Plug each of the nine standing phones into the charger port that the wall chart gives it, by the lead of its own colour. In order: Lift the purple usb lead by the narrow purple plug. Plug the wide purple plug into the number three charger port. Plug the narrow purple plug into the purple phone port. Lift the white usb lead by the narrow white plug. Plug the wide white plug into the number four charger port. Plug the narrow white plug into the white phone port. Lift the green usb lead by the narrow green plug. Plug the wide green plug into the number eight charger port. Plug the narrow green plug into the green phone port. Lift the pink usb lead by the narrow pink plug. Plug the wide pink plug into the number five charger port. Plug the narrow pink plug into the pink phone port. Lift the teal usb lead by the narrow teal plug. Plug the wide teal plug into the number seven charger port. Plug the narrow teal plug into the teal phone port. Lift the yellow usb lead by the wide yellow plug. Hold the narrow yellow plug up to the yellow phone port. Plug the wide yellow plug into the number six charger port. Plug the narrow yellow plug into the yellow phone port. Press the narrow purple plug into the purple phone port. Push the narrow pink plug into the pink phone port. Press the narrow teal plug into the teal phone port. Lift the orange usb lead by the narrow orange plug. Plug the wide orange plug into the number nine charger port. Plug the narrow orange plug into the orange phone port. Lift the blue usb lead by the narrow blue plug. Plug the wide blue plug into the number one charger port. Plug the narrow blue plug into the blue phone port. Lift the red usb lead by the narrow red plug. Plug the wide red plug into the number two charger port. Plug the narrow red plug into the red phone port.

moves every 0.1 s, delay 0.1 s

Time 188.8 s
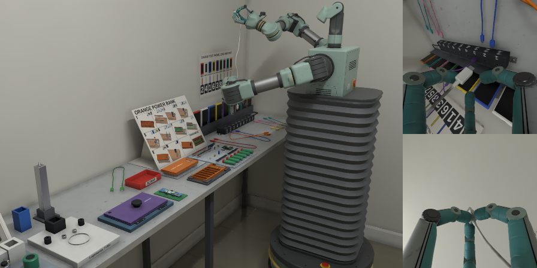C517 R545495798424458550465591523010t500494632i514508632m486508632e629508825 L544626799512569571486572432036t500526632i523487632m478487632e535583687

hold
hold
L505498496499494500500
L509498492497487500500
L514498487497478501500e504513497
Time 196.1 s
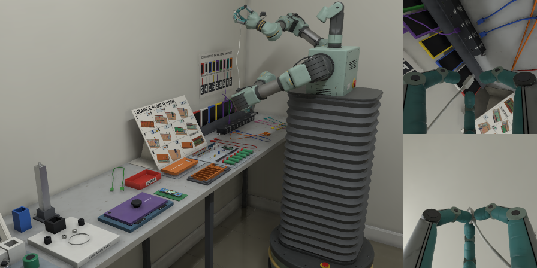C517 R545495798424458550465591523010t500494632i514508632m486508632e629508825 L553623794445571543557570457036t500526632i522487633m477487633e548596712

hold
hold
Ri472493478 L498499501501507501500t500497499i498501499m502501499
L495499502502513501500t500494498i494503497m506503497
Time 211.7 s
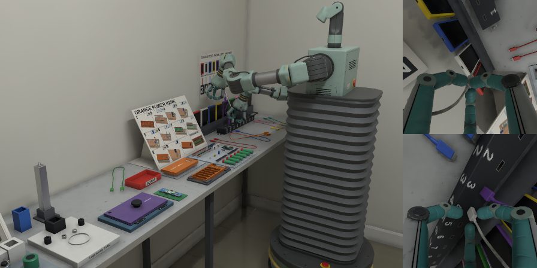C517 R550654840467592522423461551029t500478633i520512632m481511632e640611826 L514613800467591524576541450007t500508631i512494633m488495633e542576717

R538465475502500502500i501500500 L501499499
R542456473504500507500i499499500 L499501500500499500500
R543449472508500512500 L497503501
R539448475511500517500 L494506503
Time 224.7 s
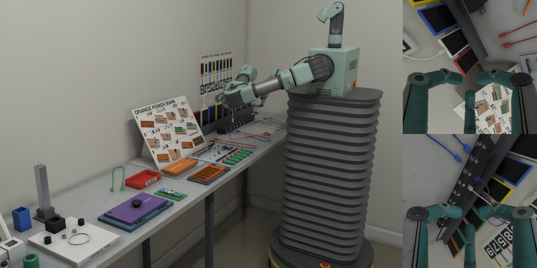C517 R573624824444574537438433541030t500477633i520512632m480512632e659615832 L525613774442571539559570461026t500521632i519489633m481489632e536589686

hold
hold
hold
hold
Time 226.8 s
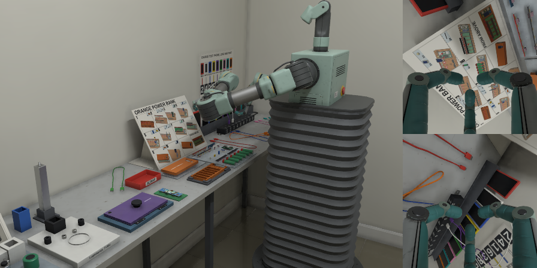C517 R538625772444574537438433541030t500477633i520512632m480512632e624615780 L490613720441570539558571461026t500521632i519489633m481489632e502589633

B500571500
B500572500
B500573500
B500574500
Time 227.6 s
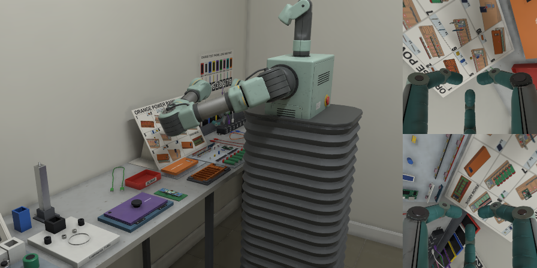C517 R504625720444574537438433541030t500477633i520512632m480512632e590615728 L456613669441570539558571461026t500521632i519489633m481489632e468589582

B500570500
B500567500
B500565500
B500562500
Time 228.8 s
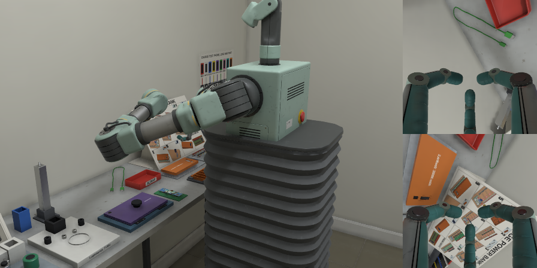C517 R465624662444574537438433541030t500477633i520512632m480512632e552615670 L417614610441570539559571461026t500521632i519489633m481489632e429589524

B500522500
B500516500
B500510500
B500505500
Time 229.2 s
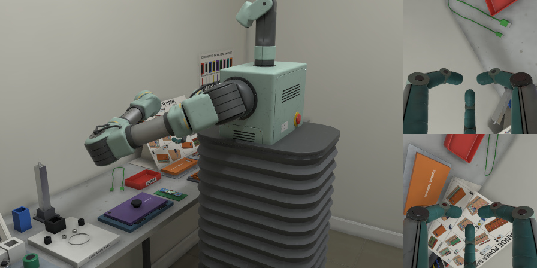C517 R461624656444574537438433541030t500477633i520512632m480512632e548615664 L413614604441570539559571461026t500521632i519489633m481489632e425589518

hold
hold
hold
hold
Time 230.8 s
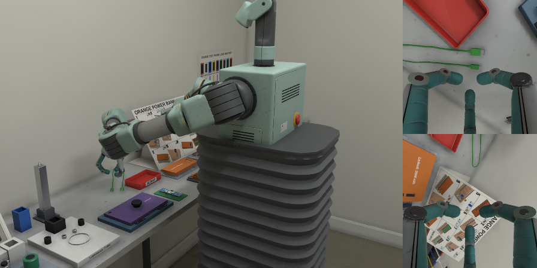C517 R462609658439568541443427538035t500474633i522513632m478513633e543608668 L408653614492599509565513425027t500521632i519489632m481489632e432592540

L500509499498500499500
hold
hold
hold
L499510498497501497500
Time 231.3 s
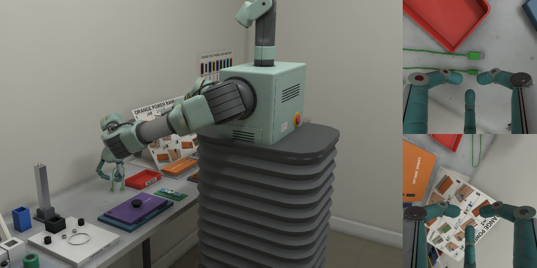C517 R462609658439568541443427538035t500474633i522513632m478513633e543608668 L408656614493599507565510425027t500521632i518489632m481489632e434593542

L497521496494503494500
L498527496494503494500
L499525496495502496500
L501519497498501498500
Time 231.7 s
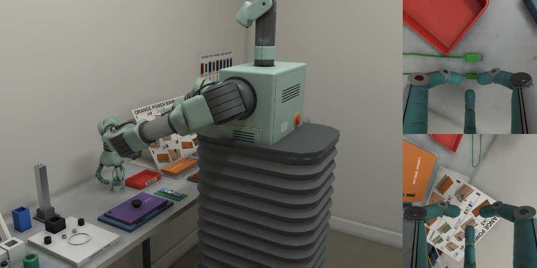C517 R462609658439569541443427538035t500474633i522513632m478513633e543608668 L407663613499600502563502423027t500521632i518489632m481489632e438594549

L501514497
L501507498
hold
hold
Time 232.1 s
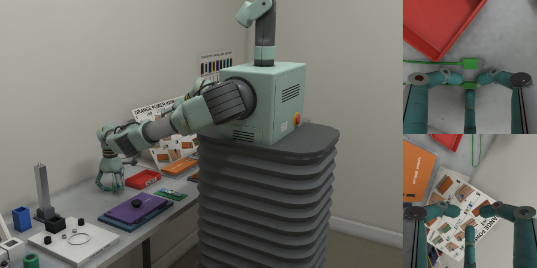C517 R462609658439568540443427538035t500474633i522513632m478513633e543608668 L407668613500600500563500422026t500521632i518489632m481490632e440595552

Lt500496500i497502500m503502500
Lt500495500i496502500m504502500
hold
Lt500496500i496502500m504502500
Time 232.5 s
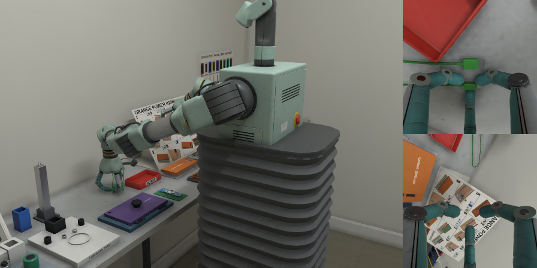C517 R462609658439568540443427538035t500474633i522513632m478513633e543608668 L407668613500600500563500422019t500517632i515491632m484491632e440595552

Lt500497500i496502500m504502500
Lt500502500i496503500m499500500
L501499498t500499499i497502498m503502498
Lt500495496i493504494m508505494
Lt500491495i490506492m512506492
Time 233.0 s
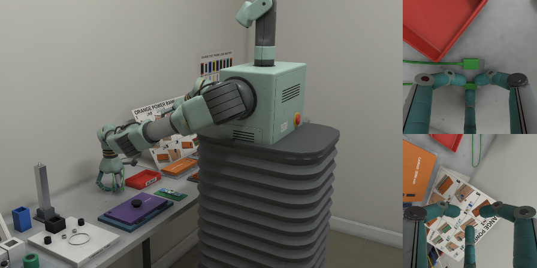C517 R462609658439568541443427538035t500474633i522513632m478513633e543608668 L407668613500600500563500422016t500517632i513493632m485492632e440595552

Lt500494496i492504494m510505494
Lt500496497i492502495
hold
Li492501496
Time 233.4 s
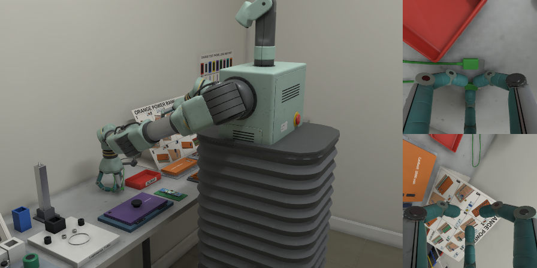C517 R462609658439568541443427538035t500474633i522513632m478513633e543608668 L407669613500600500563500422014t500514631i512495631m485492632e440595552

hold
hold
L501494498
L501488498
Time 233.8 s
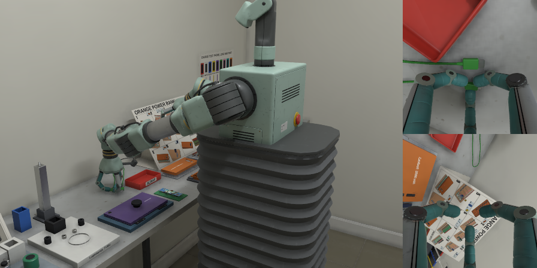C517 R462609658439568540443427538035t500474633i522513632m478513633e543608668 L407669613500600500563500422014t500515631i512495631m485492632e440595551

L502476498501503502500
R500498497 L502464498502506504500
L504452498504513508500
R500498496 L505443498506519512500
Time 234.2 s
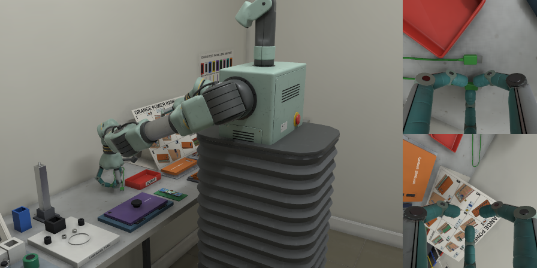C517 R462609657439568540443427538035t500474633i522513632m478513633e543608668 L407660613497600502559503420014t500515631i512495631m485493632e435592545

R500498496 L507436498507526518500t500495497i491501495m512505492
R500498495 L507431498507531522500t500494496i490501494m513506491
R500498494 L509431499505534525500t500493496i488502493m514507490
R500498494 L508434499503534527500
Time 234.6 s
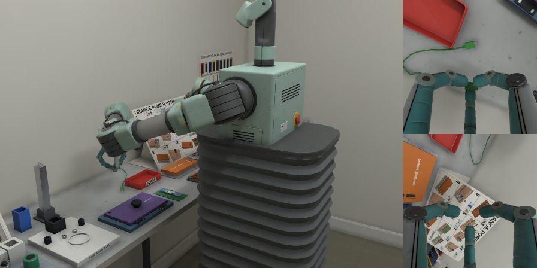C517 R461609656439568541443427538035t500474633i522513632m478513633e542609667 L408638613477596515528521406013t500514631i512494631m485492632e427586533

R500498494 L509438499501533529500
R499498494 L508440499499532530500m514506490
R499499494 L508440500497531532500m515506490
R499499494 L508441499495529533500
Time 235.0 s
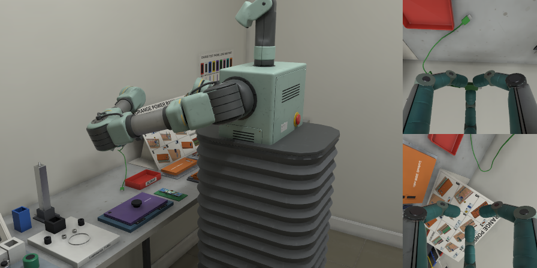C517 R461609655439568541443427538035t500474633i522513632m478513633e541609666 L410616613454584530481524405013t500514631i511494631m485493632e423579527

R500498494 L508441499494527534500
R500498493 L508442499492525535500
R500498493 L507445500490523537500
R499498493 L507448500489521538500
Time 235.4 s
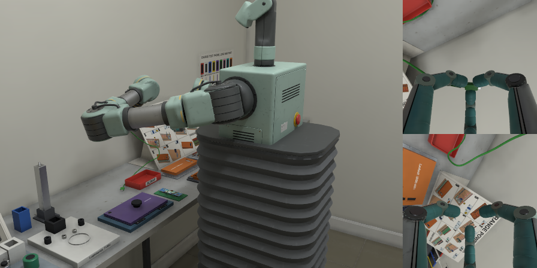C517 R460609653439568541443427538035t500474633i522513632m478513633e539609666 L412595614435563543445501416013t500514631i511494631m485492632e421570526

R499498494 L506451499488518539500
R499498494 L506452499487515539500
R500498494 L506453499485512540500
R500498493 L506452500484510541500
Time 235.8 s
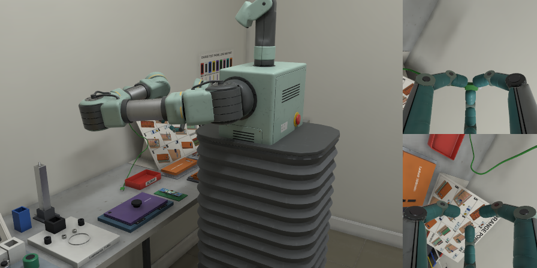C517 R460609651439568541443427538035t500474633i522513632m478513633e537609665 L413577614422535552438460433013t500514631i511494631m485492632e420563526

R499498491 L507448500484508541500
R498498488 L507443500484505540500
R496498483e487497495 L509436500487502535500
R495498478e483491498 L510432501490500527500
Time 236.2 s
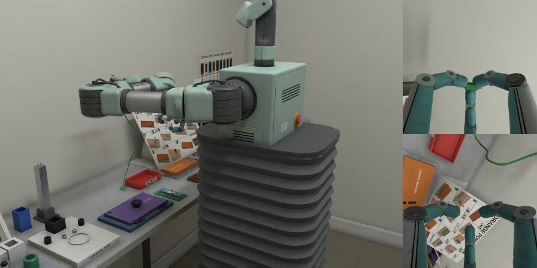C517 R459609648439568541443427538035t500474633i522513632m478513633e534609663 L415558614417505555462423449013t500514631i511494631m485492632e421552528

R495498476e482484502 L511436501494500516500i489502494m516505490
R495499476e481480504 L510444501
R495498476e480478504 L510450501
R494498475500500500500e478476502 L511452502
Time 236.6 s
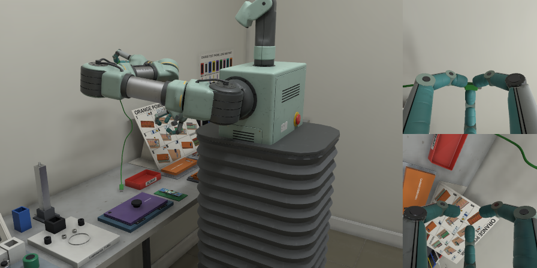C517 R456609641439568541443427538035t500474633i522513632m478513633e528602665 L418537615417493555477414455013t500514631i512494632m485492632e423538529

R494498474e476474501 L513452502
R494498472e474472499 L514453503
R494498470e472471496 L515454503
R493498469e470469493 L515454503
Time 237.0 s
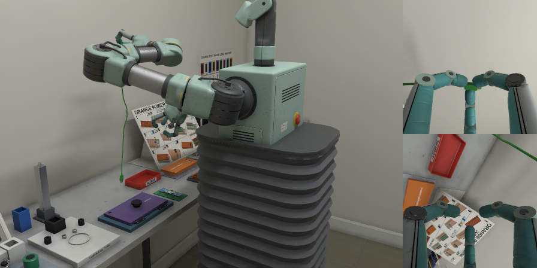C517 R454609632439568541443427538035t500474633i522513632m478513633e519592665 L422521616417493555477414455013t500514631i512494632m485492632e426526531

R493498468e469468489 L517454503
R492498466e467467485 L517454503
R492498464e466463482 L519455504
R492498465e467461479 L519456504
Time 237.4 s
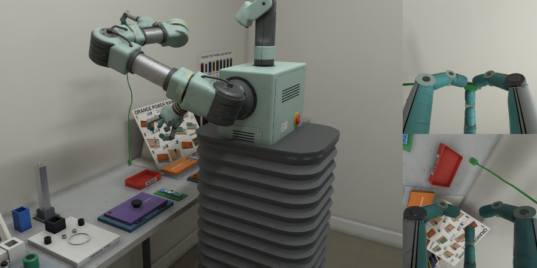C517 R450609621439568541443427538035t500474633i522513632m478513633e507579660 L427505618417493555477414455013t500514631i512494632m485492632e432515533

R494498469e472465479 L517463504t500495496i488501493m516506489
R495498476e479471482 L514471503
R498499485 L509483502t500492495i489507491m515509490
Li489507492
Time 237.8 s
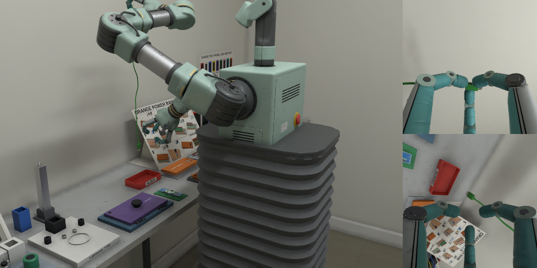C517 R448609611439568541443427538035t500474633i522513632m478513633e498567654 L432493619417493555477414455011t500513630i510494631m487491631e436508535

Lm513509492
Lt500495498i492502496m510506495
Li492502495
Lm510507494
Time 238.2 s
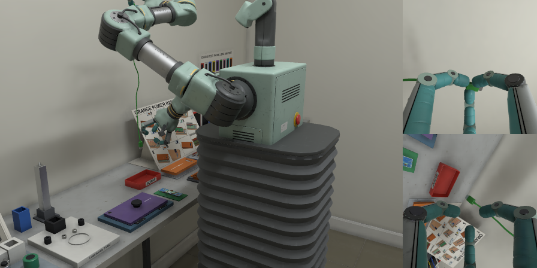C517 R447609610439568541443427538035t500474633i522513632m478513633e498567654 L432492620417493555477414455010t500513631i511497631m487492632e437508535

Lt500494497i491502495
hold
R502498500
hold
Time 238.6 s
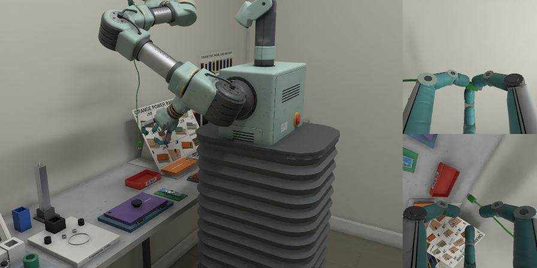C517 R447609610439568541443427538035t500474633i522513632m478513633e498567654 L432492619417493555477414455010t500512632i511497631m487492632e437508535

hold
hold
hold
hold
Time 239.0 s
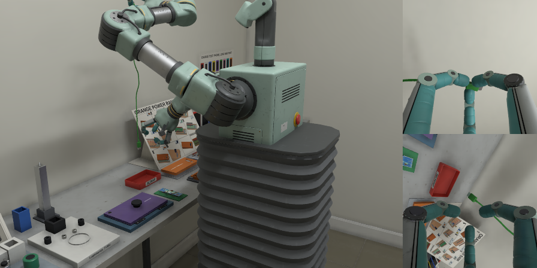C517 R447609610439568541443427538035t500474633i522513632m478513633e498567654 L432492619417493555477414455010t500512632i511497632m487492632e437508535

hold
hold
R502499499
hold
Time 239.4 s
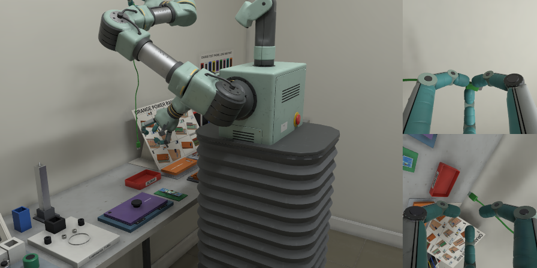C517 R447609610439568541443427538035t500474633i522513632m478513633e498567654 L432492619417493555477414455010t500512632i511497632m487492632e437508535

hold
hold
hold
hold
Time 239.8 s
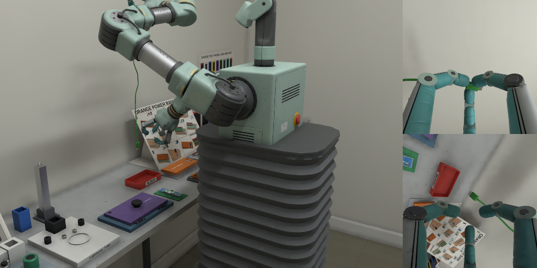C517 R448609610439568541443427538035t500474633i522513632m478513633e498567654 L432492619417493555477414455010t500512632i511497632m487492632e437508535

hold
hold
hold
hold
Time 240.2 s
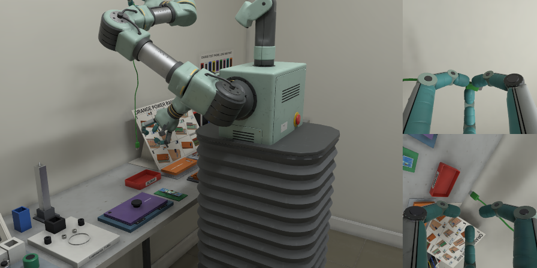C517 R448609610439568541443427538035t500474633i522513632m478513633e498567654 L432492619417493555477414455010t500512632i511497632m487492632e437508535

hold
R498501500501502501500
R494505502502503501500e498502498
R488510505502505502500e496500494
R484514507503507502500e495505492
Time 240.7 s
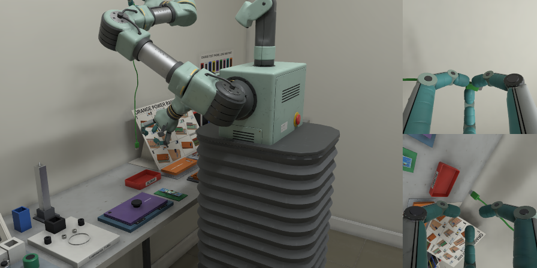C517 R446610611440567543445426538035t500474633i522513632m478513633e497566653 L432492619417493555477414455010t500512632i511497632m487492632e437508535

R481516508503508502500
R481517508504508502500
R481517508504508502500
R481517508504508503500
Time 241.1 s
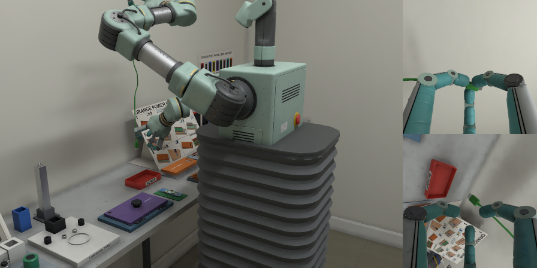C517 R439616614443564551450423540035t500474633i522513632m478513633e495570649 L432492619417493555477414455010t500512632i511497632m487492632e437508535

R484514506503507503500
R489510505502505502500
R494505503
R499501501501501501500
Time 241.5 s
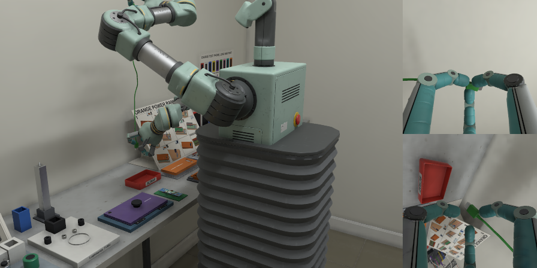C517 R433621617446561558455421541035t500474633i522513632m478513633e494574645 L432492619417493555477414455010t500512632i511497632m487492632e437508535

hold
hold
R501498499500500500500
hold
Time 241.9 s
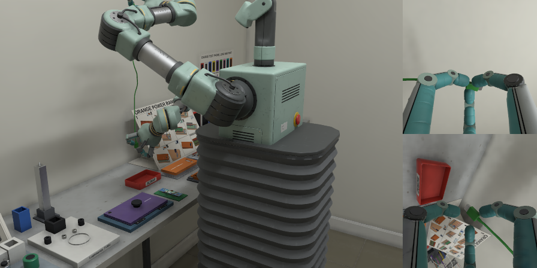C517 R433622617446560559456420541035t500474633i522513632m478513633e493575645 L432492619417493555477414455010t500512632i511497632m487492632e437508535

hold
R502499500
hold
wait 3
R497498501495500498500t500502500i498499500m502499500
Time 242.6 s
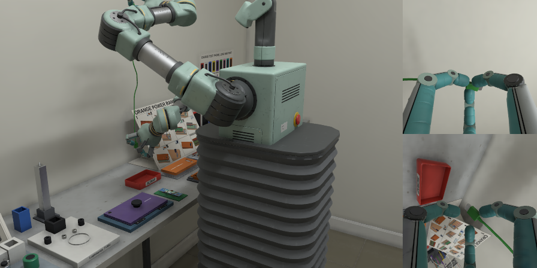C517 R433622617446560559456420541035t500474633i522513632m478513633e493575645 L432492619417493555477414455010t500512632i511497632m487492632e437508535

R492498502490500496500t500505498i496498498m504498498
R492498503490500496500t500505500i497499500m503499500
Rt500504500i496498500m504498500
Rt500503501i497498501m503498501
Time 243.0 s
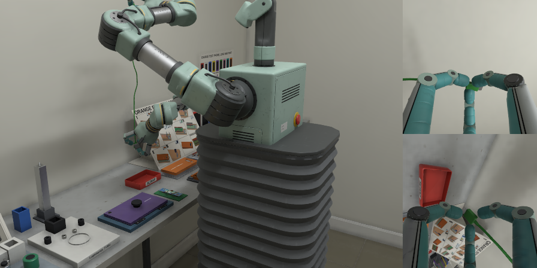C517 R431622617448568552453426548027t500479632i519511632m481511632e495575647 L432492619417493555477414455010t500512632i511497632m487492632e437508535

Rt500501499i497498499m503498499
Rt500508495i488493492m512493492
R502498499t500501499i497498499m503498499
Rt500506497i491495495m509495495
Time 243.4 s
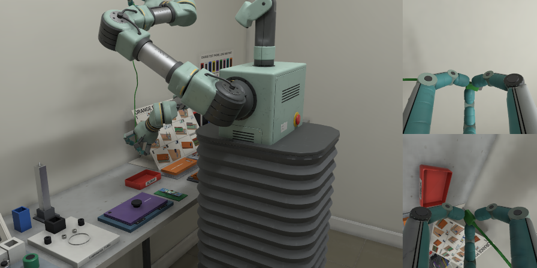C517 R431622617448568552452427549014t500484630i513507629m486507629e495575647 L432492619417493555477414455010t500512632i511497632m487492632e437508535

Rt500497503i503503503m497503503
Ri504503503m497503503
Ri505504504m496504504
Ri503503502
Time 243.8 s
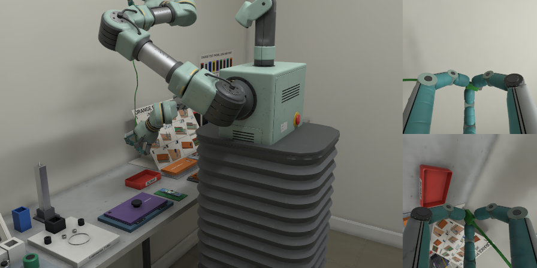C517 R431622617448568552452427549021t500482632i516509633m484509633e495575647 L432492619417493555477414455010t500512632i511497632m487492632e437508535

Ri500501500m500501500
Ri499499499m501500499
Rm501499499
hold
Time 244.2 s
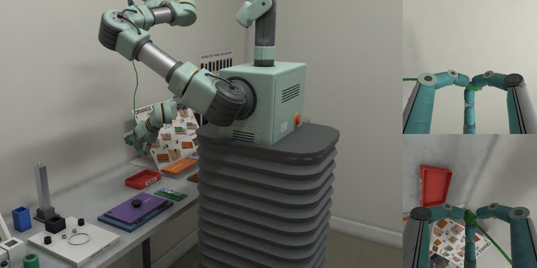C517 R431622617448568552453427549022t500481633i517510633m484510633e495575647 L432492619417493555477414455010t500512632i511497632m487492632e437508535

hold
hold
hold
hold
